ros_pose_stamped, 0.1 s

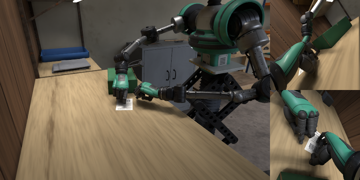R 543 137 837, 1 2 -100, 18 98 2, 28, tips 16 17 106, 16 76 108, 6 43 75, -10 40 66, -21 39 59. L 477 139 855, 52 -45 -73, -55 48 -69, 0, tips 21 -44 81, 18 -48 125, 6 -44 74, -10 -40 66, -22 -38 60. Base. Camera 642 912 1241, -18 -90 -40, -98 19 -1
right_pose: {position: {x: 0.5426, y: 0.1374, z: 0.8365}, orientation: {x: 0.088, y: 0.996, z: 0.010, w: 0.003}}
right_gripper: {position: 0.0278}
right_thumb: {thumb_x: 0.0164, thumb_y: 0.0171, thumb_z: 0.1065}
right_index: {index_x: 0.0161, index_y: 0.0764, index_z: 0.1075}
right_middle: {middle_x: 0.0062, middle_y: 0.0433, middle_z: 0.0745}
right_ring: {ring_x: -0.0097, ring_y: 0.0404, ring_z: 0.0659}
right_little: {little_x: -0.0214, little_y: 0.0390, little_z: 0.0593}
left_pose: {position: {x: 0.4773, y: 0.1394, z: 0.8554}, orientation: {x: -0.387, y: 0.845, z: -0.336, w: 0.153}}
left_gripper: {position: 0.0000}
left_thumb: {thumb_x: 0.0210, thumb_y: -0.0441, thumb_z: 0.0806}
left_index: {index_x: 0.0175, index_y: -0.0477, index_z: 0.1245}
left_middle: {middle_x: 0.0060, middle_y: -0.0437, middle_z: 0.0744}
left_ring: {ring_x: -0.0100, ring_y: -0.0401, ring_z: 0.0659}
left_little: {little_x: -0.0224, little_y: -0.0384, little_z: 0.0599}
base: {forward: 0.0000, left: 0.0000, turn_left: 0.000}

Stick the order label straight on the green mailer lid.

right_pose: {position: {x: 0.5422, y: 0.1409, z: 0.8360}, orientation: {x: 0.088, y: 0.996, z: 0.014, w: 0.005}}
right_gripper: {position: 0.0259}
right_thumb: {thumb_x: 0.0162, thumb_y: 0.0188, thumb_z: 0.1056}
right_index: {index_x: 0.0155, index_y: 0.0763, index_z: 0.1075}
right_middle: {middle_x: 0.0062, middle_y: 0.0434, middle_z: 0.0738}
right_ring: {ring_x: -0.0098, ring_y: 0.0407, ring_z: 0.0665}
right_little: {little_x: -0.0212, little_y: 0.0391, little_z: 0.0593}
left_pose: {position: {x: 0.4774, y: 0.1397, z: 0.8553}, orientation: {x: -0.387, y: 0.845, z: -0.335, w: 0.153}}
left_thumb: {thumb_x: 0.0214, thumb_y: -0.0439, thumb_z: 0.0812}
left_index: {index_x: 0.0175, index_y: -0.0477, index_z: 0.1247}
left_middle: {middle_x: 0.0059, middle_y: -0.0435, middle_z: 0.0744}
left_ring: {ring_x: -0.0099, ring_y: -0.0401, ring_z: 0.0665}
left_little: {little_x: -0.0223, little_y: -0.0384, little_z: 0.0605}
base: {forward: 0.0000, left: -0.0001, turn_left: 0.001}
